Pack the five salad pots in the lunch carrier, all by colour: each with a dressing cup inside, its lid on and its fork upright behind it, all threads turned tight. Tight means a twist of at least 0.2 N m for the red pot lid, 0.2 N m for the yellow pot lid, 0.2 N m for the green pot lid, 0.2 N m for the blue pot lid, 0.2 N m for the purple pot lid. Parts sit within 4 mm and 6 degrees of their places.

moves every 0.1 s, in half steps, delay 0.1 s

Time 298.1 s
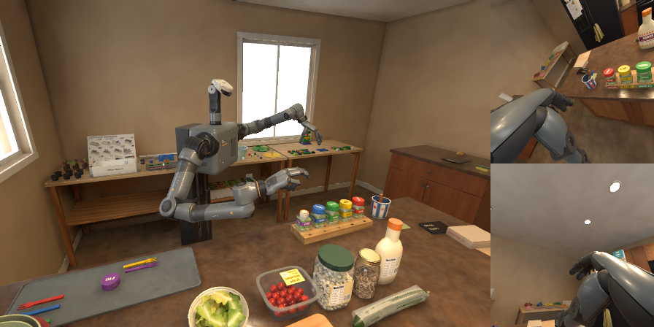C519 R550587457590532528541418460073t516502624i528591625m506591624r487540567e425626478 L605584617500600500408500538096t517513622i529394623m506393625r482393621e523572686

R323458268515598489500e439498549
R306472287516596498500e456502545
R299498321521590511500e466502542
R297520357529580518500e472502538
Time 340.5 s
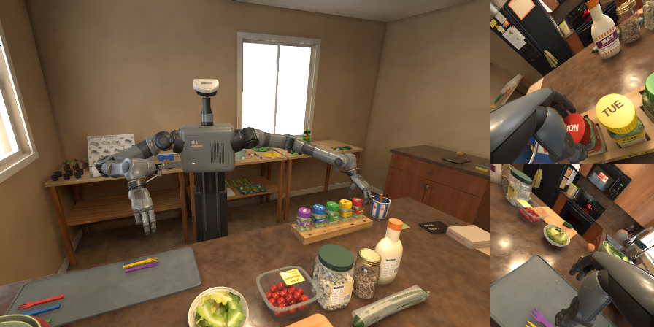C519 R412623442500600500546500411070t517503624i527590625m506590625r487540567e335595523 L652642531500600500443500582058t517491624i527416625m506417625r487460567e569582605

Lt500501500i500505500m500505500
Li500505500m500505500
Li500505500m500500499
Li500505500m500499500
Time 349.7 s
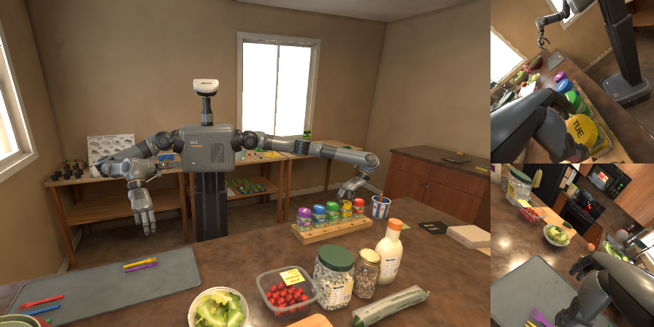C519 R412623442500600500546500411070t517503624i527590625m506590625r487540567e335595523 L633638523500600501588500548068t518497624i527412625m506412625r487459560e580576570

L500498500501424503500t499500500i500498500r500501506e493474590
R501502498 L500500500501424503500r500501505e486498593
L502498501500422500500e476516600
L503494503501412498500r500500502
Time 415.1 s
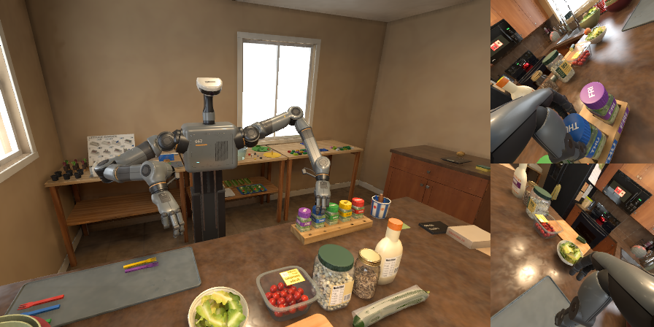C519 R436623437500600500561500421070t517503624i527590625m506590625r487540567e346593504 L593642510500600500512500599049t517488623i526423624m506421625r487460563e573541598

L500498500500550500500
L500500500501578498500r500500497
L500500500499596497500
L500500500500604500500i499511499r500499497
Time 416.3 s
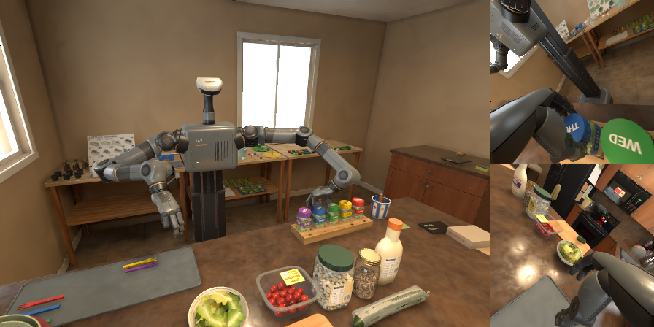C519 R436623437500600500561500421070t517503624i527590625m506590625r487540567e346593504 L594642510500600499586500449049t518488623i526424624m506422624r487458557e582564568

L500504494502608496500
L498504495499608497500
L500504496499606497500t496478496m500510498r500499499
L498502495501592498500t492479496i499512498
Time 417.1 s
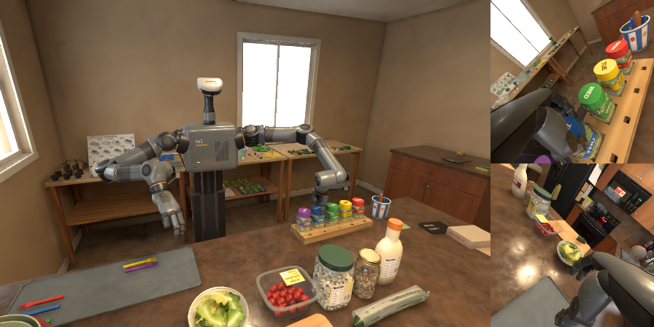C519 R437623437500600500561500421070t517503624i527590625m506590625r487540567e346593504 L596642510501600500486500401039t523481623i526430624m506421625r486457556e581560562

hold
L484504498500508500500
L482504497500530500500t488486497i501503499
L481504494500556500500
L478504495502584501500t496486497i500504499m500511497
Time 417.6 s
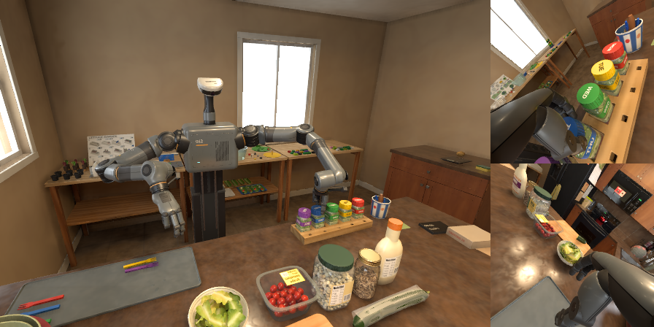C519 R437623437500600500561500421070t517503624i527590625m506590625r487540567e346593504 L596642509501600500473500404036t522479623i526431623m506422624r486457556e581559563

L476504496502600501500
L476504501502592501500t496487497i499506499m500515497
R497498503 L483502506500570500500t495490498i500506500m500514498
L488502508500540500500i500506500m500514498
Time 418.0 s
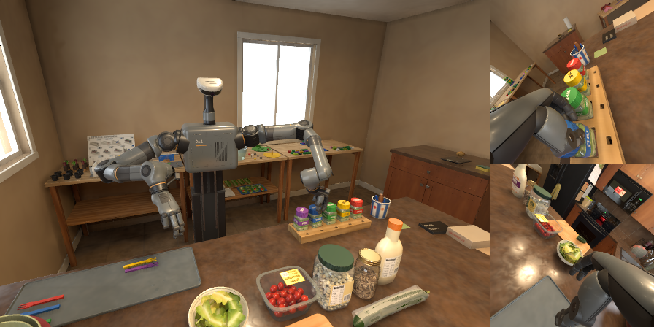C519 R436623437500600500561500421070t517503624i527590625m506590625r487540567e346594504 L594642507501600500422501438019t524467621i525437622m506427623r486457556e581554570

L491502505500516500500t495492498i500505499m500513497
L492502503t496492498i500505499m500513497
Lt497492498i500504499
Li500504500m500512497
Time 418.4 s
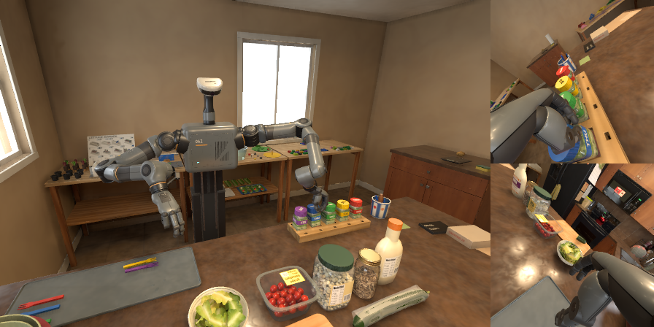C519 R436623437500600500561500421070t517503624i527590625m506590625r487540567e346594504 L594642508501600500415501447008t522462620i525442622m506432624r486457556e581554572

L491502501499510502500t497494499m500512497
L487504499499530502500i500503500m500513497
L484504498500554500500t497493498i500503499m500513496
L480504496500576500500t497493498i500505499m500514496
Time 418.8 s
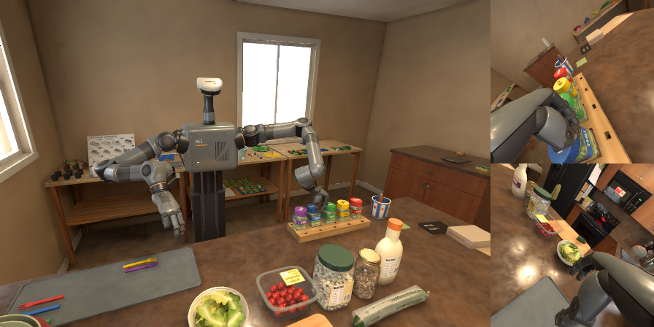C519 R437623437500600500561500421070t517503624i527590625m506590625r487540567e347594504 L594642508501600500408501460001t522458620i524445622m506435624r486457556e580552575

R495500502 L475502498500586500500m500513496
L475502503499576502500t498495498i499507498
R497498503 L478504506499554502500t498495498i499509497m500510496
R499498502 L484504508499528502500t498495498i499510497
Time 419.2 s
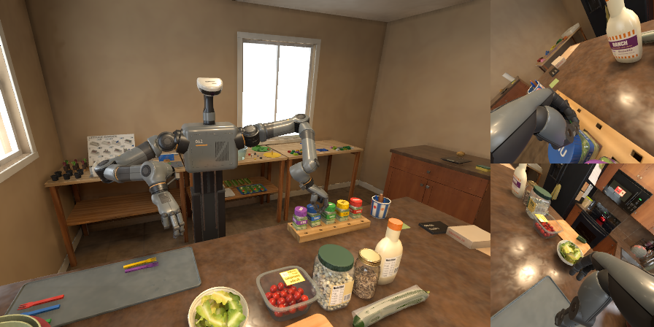C519 R436623437500600500561500421070t517503624i527590625m506590625r487540567e346594504 L592642506501600501400501509000t521454619i524443624m506442623r486457556e579548584

Lm500509497
hold
hold
hold
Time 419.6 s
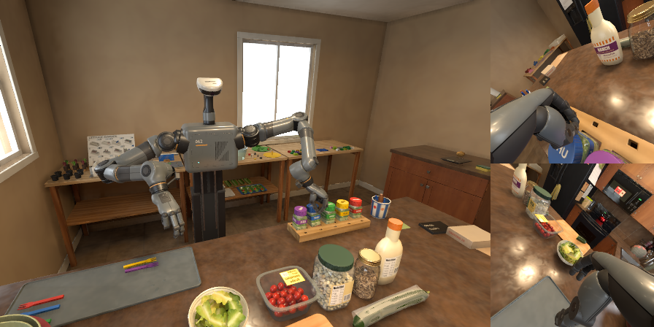C519 R437623437500600500561500421070t517503624i527590625m506590625r487540567e346594504 L591642506501600500402501522000t520454619i524444624m506444623r486457556e578547586

L487506512499522502500
L486506514499548502500
L488506519500572500500t499494498i499511497m500508497
L489508521500586500500i499512496
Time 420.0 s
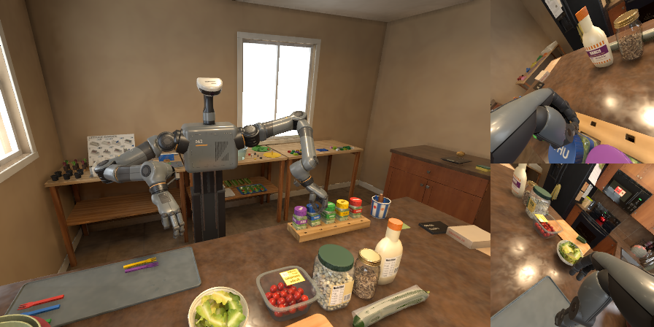C519 R436623437500600500561500421070t517503624i527590625m506590625r487540567e346594504 L591642506501600500407501537000t520453619i524444624m506447623r486457556e577545590

L493510523500580500500t499494498i499513496m500505498
L500510522500562500500t499493497i499514495m500505498e485490533
L504512517499534502500i499515495
hold
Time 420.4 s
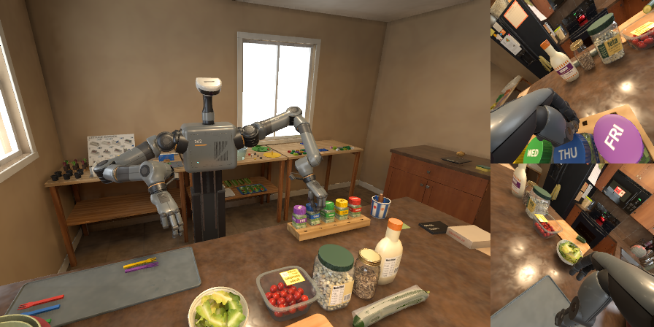C519 R436623437501600500561500421070t517503624i527590625m506590625r487540567e346594504 L589641507501600501443500582000t521451619i524442625m506452621r486457556e572541599

Lm500504498
Lt498493497i499516494
L502512516500500500500t498494498i499515495m500503499
Lt497505501i500504498m500493502r500501502
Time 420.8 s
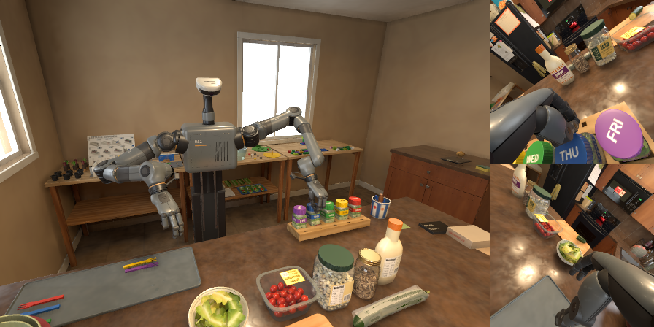C519 R436623437501600500561500421070t517503624i527590625m506590625r487540567e346594504 L589641507501600500445500583000t520451619i524443626m506452621r486457556e572541599

L502510516t496528505i502484501m500477504r500503506
L503502514t497540505i503471500m500466504r500501506
L503496514499496502500t497542505i502475500m500466502r500502507
L503494514499478502500t496547500i502481498m500478499r500500506
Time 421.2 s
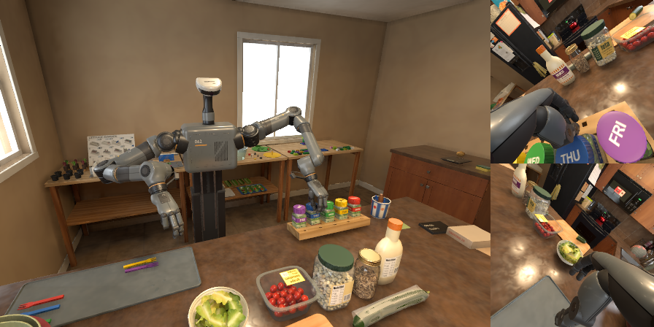C519 R436623437500600500561500421070t517503624i527590625m506590625r487540567e346594504 L589640507501600500445500583014t520461622i526429627m506432625r487459561e572541600

L506494511499454502500t497540496r500501504
L507496503499428502500t497535494
R496500500 L507498499499414502500t498524494
L510502497498420499500t498509497
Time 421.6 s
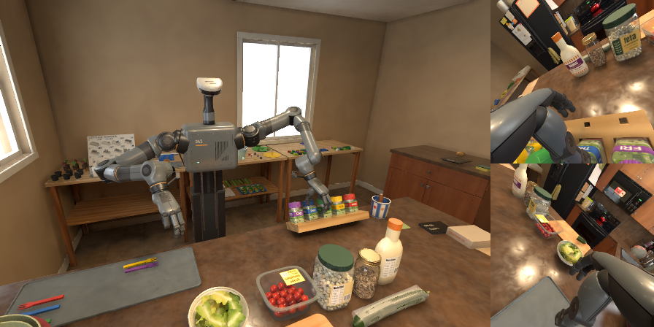C519 R437623437500600500562500421070t517503624i527590625m506590625r487540567e346594504 L592639509500600500417500555083t518510621i527410625m506410624r487460567e574542596

L512508498498438499500t498497501
L507516499500466500500t500486504
L502520501t501485504
L499514502t501487502
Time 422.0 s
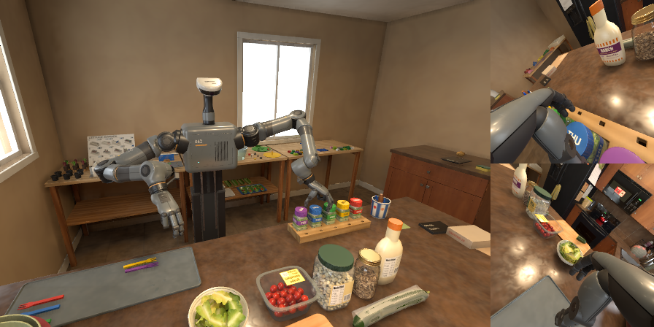C519 R436623437500600500561500421070t517503624i527590625m506590625r487540567e346593504 L593641509500600500402500521080t516507622i527410625m506410624r487460567e577546589

L497504501500500500500
R500500500 Lt500495501
L500500500t500496501
R502500501
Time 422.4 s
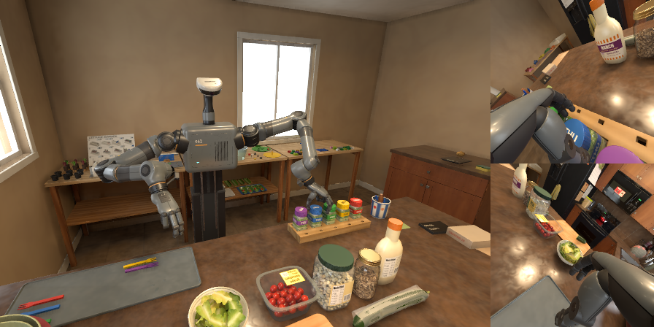C519 R436623437500600500561500421070t517503624i527590625m506590625r487540567e346593504 L593642509500600500402500521072t517498623i527410625m506410624r487460567e577546589

hold
L503500503t500498500
R500500500 L505500504
L503502503
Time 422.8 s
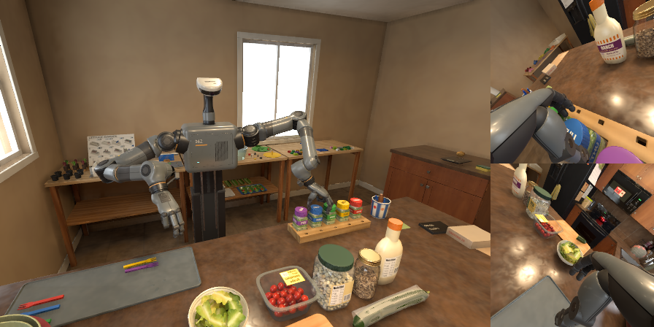C519 R436623437500600500561500421070t517503624i527590625m506590625r487540567e346594504 L593642509500600500402500521070t517496624i527410625m506410624r487460567e577546589

hold
hold
L500500500
L498500504t500497500i500501500m500501500
L495498507t500493500i500504500m500503500r500500498
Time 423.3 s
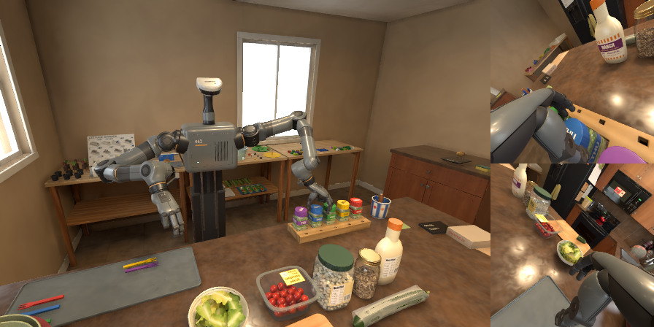C519 R436623437500600500561500421070t517503624i527590625m506590625r487540567e346594504 L594642509500600500402500521069t517496624i527410625m506410624r487460567e577546589

L494498510t499500500i500501500m500501500r500499500
L494500510t499502500r500500501
L495500507r500500501
L498500504t500502500
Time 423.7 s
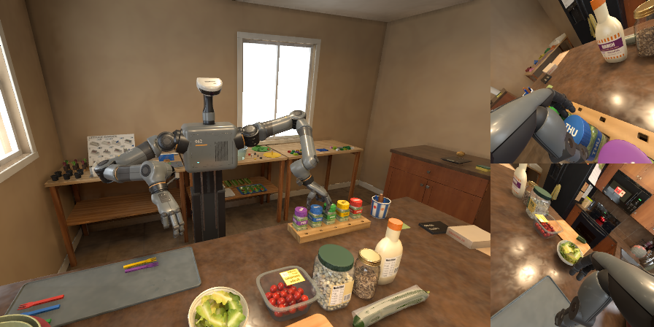C519 R436623437500600500561500421070t517503624i527590625m506590625r487540567e346594504 L592642511500600500402500521067t517495624i527412625m506411624r487460567e576545591

hold
hold
Lt500499500
hold
L497500501
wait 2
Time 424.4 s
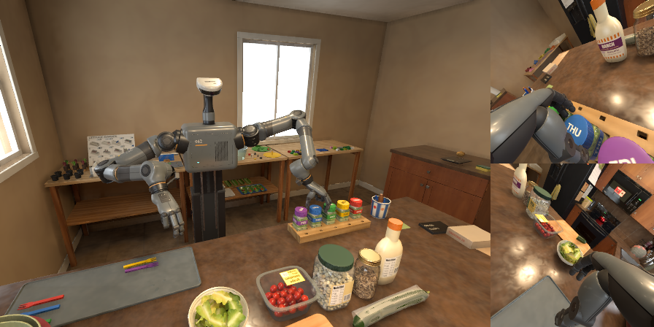C519 R436623437500600500561500421070t517503624i527590625m506590625r487540567e346594504 L592642511500600500402500521068t517496624i527412625m506411624r487460567e576545591

hold
L494500498t500496500i500505500m500505500
L489500495
L491498496t500496500i500505500m500505500
Lt500496500i500505500m500505500
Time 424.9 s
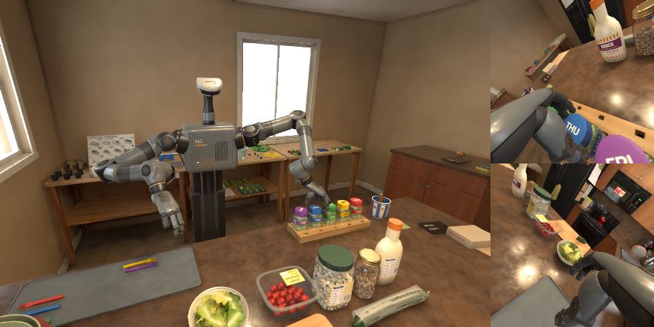C519 R436623437500600500561500421070t517503624i527590625m506590625r487540567e346594504 L591642511500600500402500521061t517493624i527416625m506415624r487460567e576545590

Lt500496500i500505500m500505500
Lt500496500i500505500m500505500
Lt500496500i500505500m500505500
Lt500499500i500501500m500501500
Lt500492499i500503499m500503499r500500499
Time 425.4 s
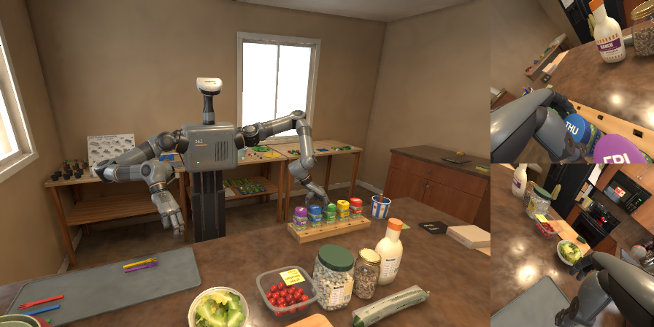C519 R436623437500600500561500421070t517503624i527590625m506590625r487540567e346594504 L591642511500600500402500521053t517490624i526421625m506420625r487460567e576545590

Lt501483498i500507499m500507498r500500497
Lt501478497i499510499m500510498
L500500500502504501500t501480497m500510498r500500497
L500500500500522500500t501478497i499512499m500512498r500500497
L498500499500546500500r500500497
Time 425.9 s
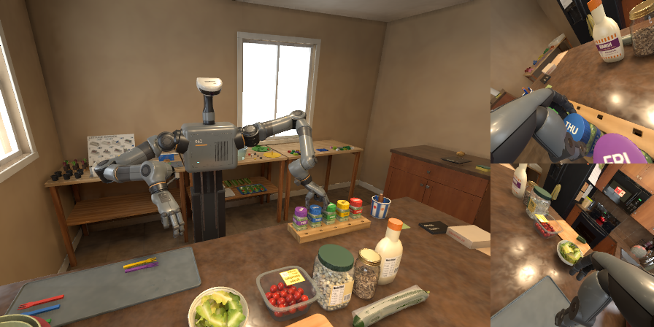C519 R436623437500600500561500421070t517503624i527590625m506590625r487540567e346594504 L590642511500600501403500524050t517487623i526422625m506420624r487460563e576545590

L497500501500570500500r500500497
L496502500500586500500t497478496r500500497
L496502500500582500500
L500500504498564499500t494481496m500513497r500499497e486492524
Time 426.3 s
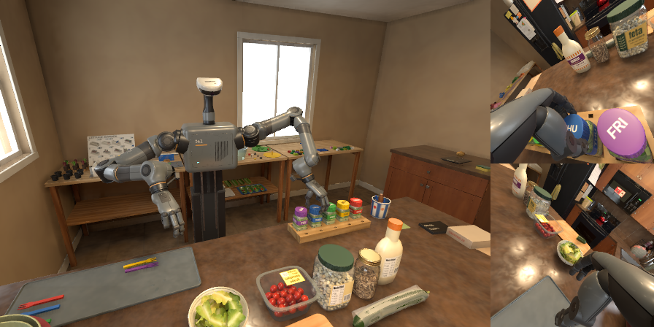C519 R436623437500600500561500421070t517503624i527590625m506590625r487540567e346594504 L590642510500600501427499569046t523485624i526423625m506420625r487460560e573541597

L506500507498536499500
L510500508t493485497i500505499m500514496
L510502508t492485497i500504499r500499499
R504498502
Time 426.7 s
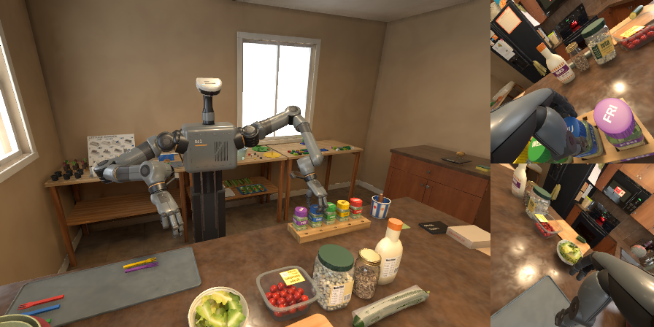C519 R436623437500600500561500421070t517503624i527590625m506590625r487540567e346594504 L589642510500600500444500583041t522482623i526428624m506421625r487459557e571540600

Lt494489498i500503499m500510497
Lt498496500i500501500m500503500
L508500507t500501500i500499500m500499500r500501500
L508492507t500501500i500499500m500499500
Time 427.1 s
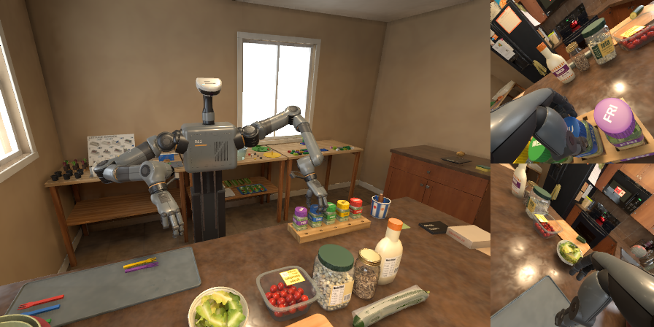C519 R436623437500600500561500421070t517503624i527590625m506590625r487540567e346594504 L589642510500600500444500583042t523483623i526427624m506420625r487458557e571540601

L507484505500496500500t499502500i500498500m500498500
L503482503501478503500t499502500i500498500m500498500
R497500501 L500484500502454501500t498505500i501493500m500495500r500500502
L499490497502430501500t496512500i501484500m500489499r500501505
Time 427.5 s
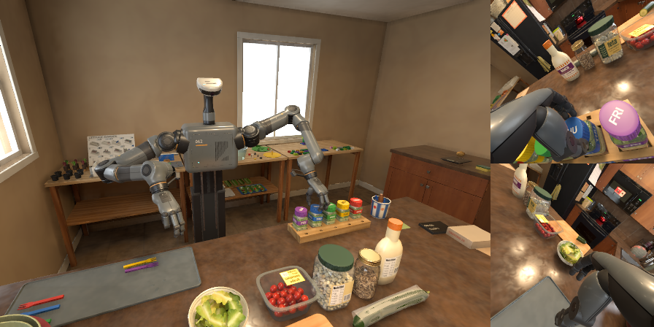C519 R437623437500600500561500421070t517503624i527590625m506590625r487540567e347594504 L590639511499600501431499572050t522486623i526423624m506417625r487459557e570539601

L502498496500416500500t496511500i501484500m500491499r500501505
L502506496500422500500i501491500m500496500r500501506
R501500498 L501512498501438498500t498502500i500499500m500501500r500500505
R500500500 L500518500501464498500r500500504
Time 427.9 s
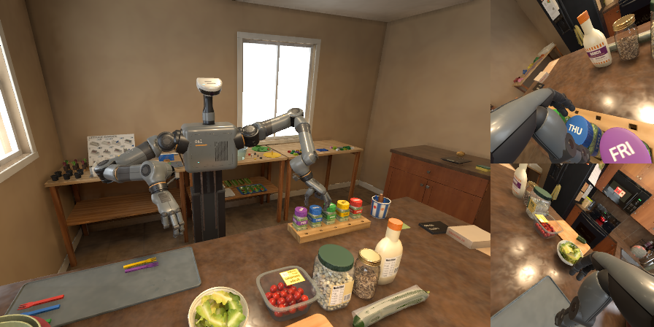C519 R436623437500600500561500421070t517503624i527590625m506590625r487540567e346594504 L590639511500600500404500527071t518497623i528409625m506409625r487460564e575544593

L500520500
L499514502
Lr500500501
L499500502
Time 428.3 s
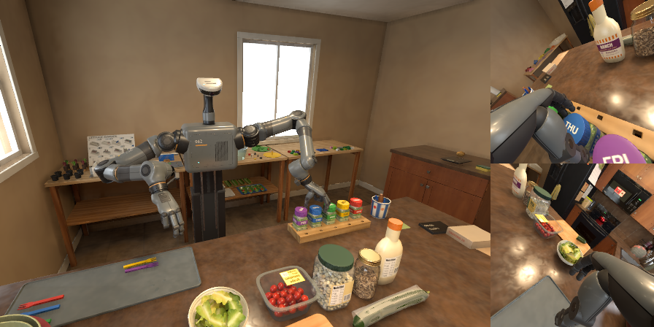C519 R436623437500600500561500421070t517503624i527590625m506590625r487540567e346594504 L590642511500600500402500521070t517497624i528410625m506410624r487460566e576545590

hold
Lt499497500i500503500m500503500
Lt499495500i500505500m500505500
R502500501 Lt500495500i500505500m500505500
Lt500495500i500505500m500505500
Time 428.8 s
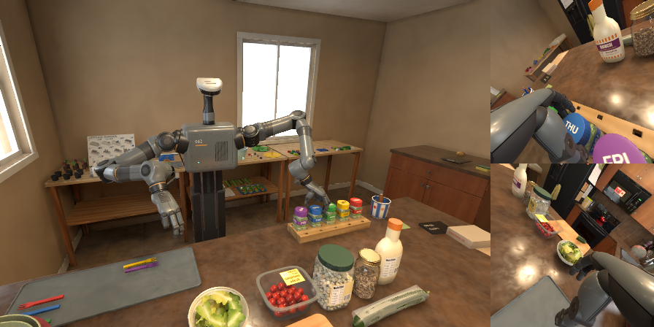C519 R436623437500600500561500421070t517503624i527590625m506590625r487540567e346594504 L590642511500600500402500522063t517493624i527414625m506413624r487460567e576545590

Lt500495500i500505500m500505500
Li500505500m500505500
Lt500496500i500505500m500505500
Lt500501500i500505500m500501500
Lt500497500i500501500m500502500
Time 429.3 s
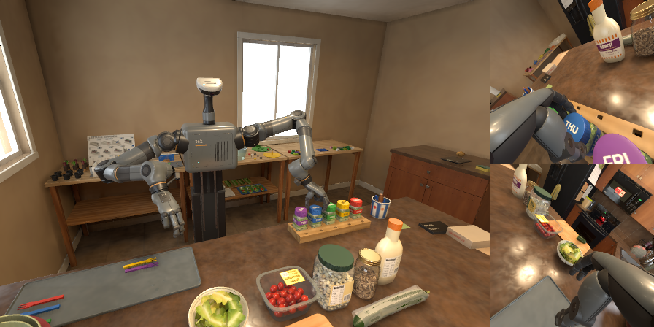C519 R436623437500600500561500421070t517503624i527590625m506590625r487540567e346594504 L590642511500600500402500522053t517490624i527421625m506419625r487460567e576545590

L499500502t501488499i500504500m500505499r500500498
Lt501479497i499508499m500509498r500500497
Lt501478497i499510499m500510498
L500500500502504501500t501478496i499512498m500512497r500500497
L500500500500522500500r500500497
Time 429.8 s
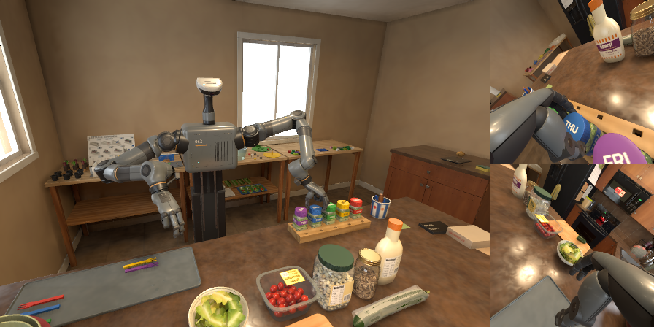C519 R436623437500600500561500421070t517503624i527590625m506590625r487540567e346594504 L590642511500600501403500523050t517486623i527420625m506420624r487460564e576545590

L499500502500546500500r500500497
L499500502500570500500t501478497r500500497
R498500499 L496500498499586502500
L494500498497582501500t496479496i499513498m500510498r500499497
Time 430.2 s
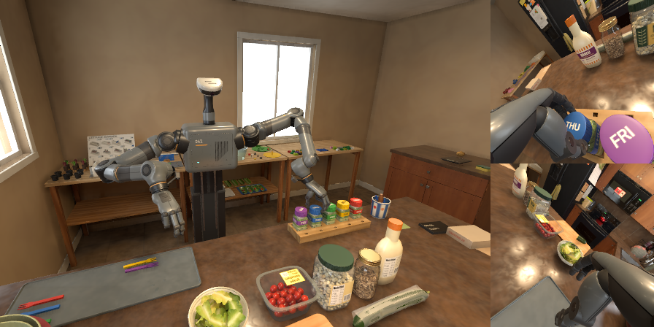C519 R437623437500600500561500421070t517503624i527590625m506590625r487540567e346594504 L591642512500600501417499556049t521486624i527420624m506421624r487460560e574542596

L496500498498564499500e488494525
R498500499 L500498500498536499500t492480496i499512499r500499498
Li500509499m500513497r500499499
R503498503 L508500507
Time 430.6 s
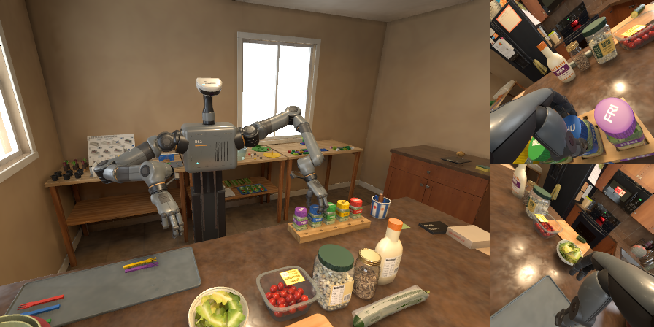C519 R436623437500600500561500421070t517503624i527590625m506590625r487540567e346594504 L589642510499600500444500583044t520484623i526426624m506420624r487459558e571540601

L506502507500502500500
Lt493481496i500505499r500499499
Lt495486498i500504500m500510498
L506500507t498495500i500501500m500503500
L507498505t500501500i500499500m500499500r500501501
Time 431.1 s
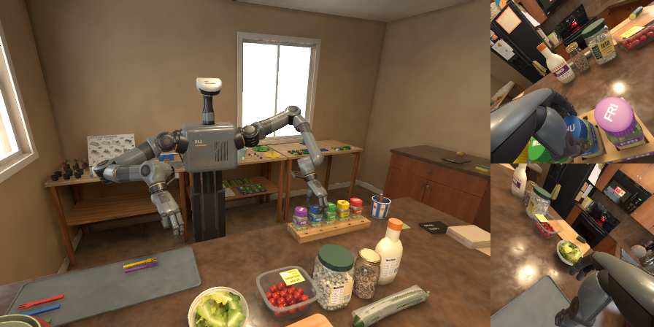C519 R436623437500600500561500421070t517503624i527590625m506590625r487540567e346594504 L589642510499600500445500583045t520484623i526425624m506420624r486457556e571540601

L507496505t500502500i500499500m500499500r500501501
L504490506t499502500i500499500m500498500
L500478504t499502500i500498500m500498500
L499466502t499506500i501493500m500495500r500500501
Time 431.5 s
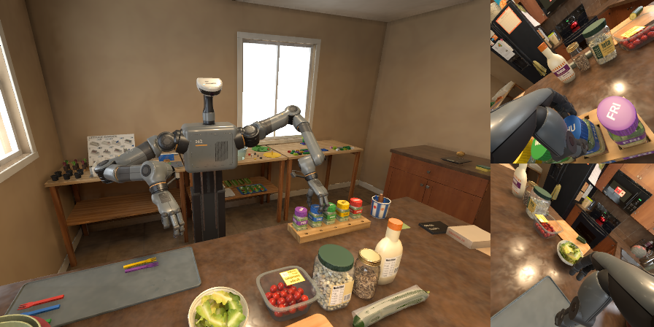C519 R437623437500600500561500421070t517503624i527590625m506590625r487540567e347594504 L590640511499600500445500583050t521487624i526423624m506417625r487458557e570539603

R497500501 L499450497t497511500i501486500m500490500r500501505
L499436497t497509500i501489500m500493500r500501505
R498500499 L500422500t497505500m500498500r500501506
L500414500i500499500r500501505
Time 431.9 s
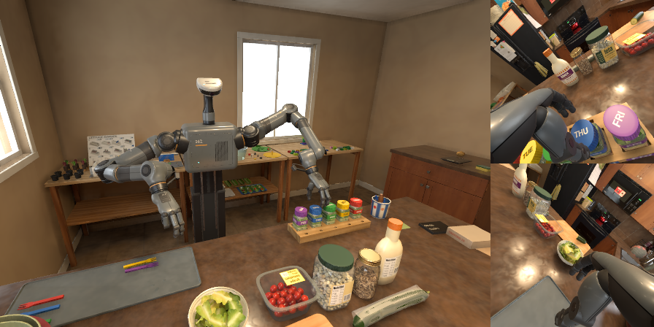C519 R436623437500600500561500421070t517503624i527590625m506590625r487540567e346594504 L590629511500600500445500583070t518496624i527411625m506409625r487459562e565536608

L500420500
L500438500r500500502
L500466500
hold
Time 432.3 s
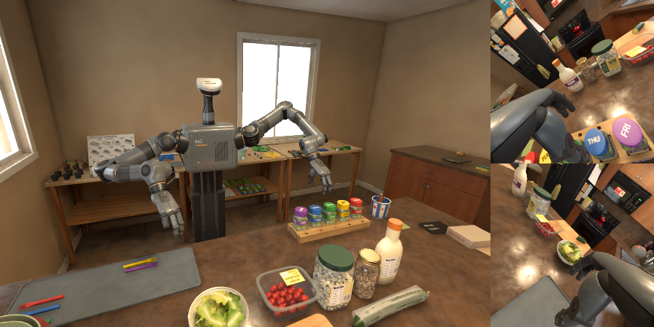C519 R436623437500600500561500421070t517503624i527590625m506590625r487540567e346594504 L590613511499600500445500583070t517497624i527410625m506410625r487460566e561534612

hold
hold
L500500500
L497498497499500502500
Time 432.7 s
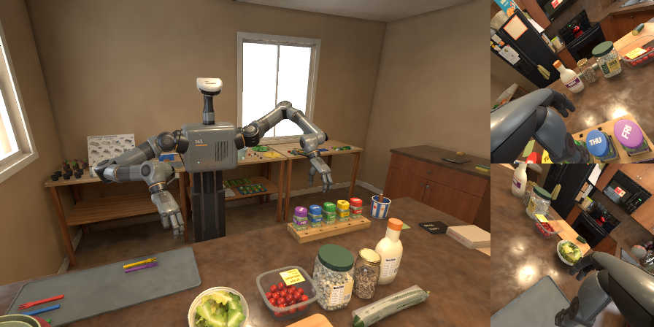C519 R436623437500600500561500421070t517503624i527590625m506590625r487540567e346594504 L590613511499600500445500583070t517497624i527410625m506410625r487460566e561534612

R502500501 L489496485493498506500
L479492468487494512500
L467488450481492520500
L454480434475490531500e518502477
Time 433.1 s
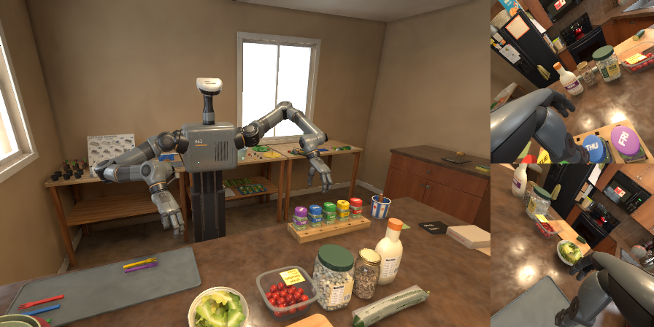C519 R436623437500600500561500421070t517503624i527590625m506590625r487540567e346594504 L588612507495600495443501582070t517497624i527410625m506410625r487460566e562534611

L444472419467486538500e519500469
L437464410461480549500e523506466
L432456401459476559500e527510461
L435444396456470571500e530514454
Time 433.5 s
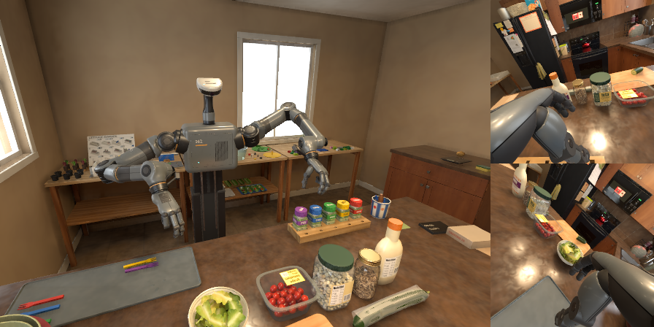C519 R436623437500600500561500421070t517503624i527590625m506590625r487540567e347594504 L574605487466588466432502573070t517497624i527410625m506410625r487460566e568536603

L442434394454464581500e530522452
R500500500 L456426396453458593500e530530452
L479424403453452604500
L510430413454444613500
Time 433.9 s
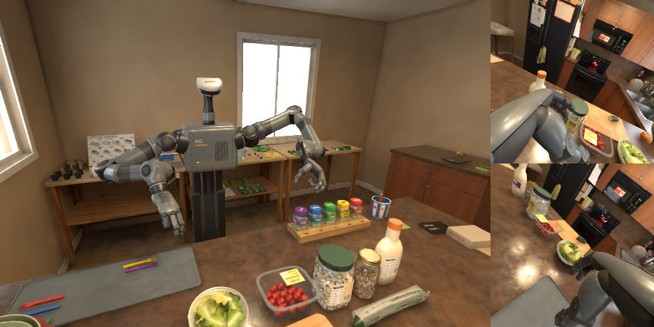C519 R436623437500600500561500421070t517503624i527590625m506590625r487540567e346593504 L563589462441539429419477555070t517497624i527410625m506410625r487460566e575542593

L538442427456438623500e528560453
L561464445458432634500e526576457
L568492465460430641500e523594460
L552514483461432644500e518604460
